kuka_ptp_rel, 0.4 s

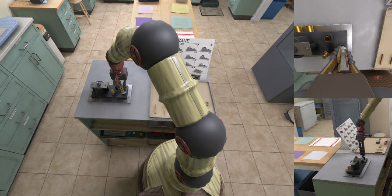R joints -15 17 32 87 0 44 36, 590 148 102, 0 0 -100, -36 -93 0, 12. Torso joints 266. Camera 37 170 862, 49 -17 -86, -32 -95 0

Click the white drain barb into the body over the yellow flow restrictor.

PTP_REL {A1 -0.08, A2 0.48, A3 0.35, A4 -0.07, A5 -0.01, A6 -0.71, A7 0.08}
GRIP(0.0)
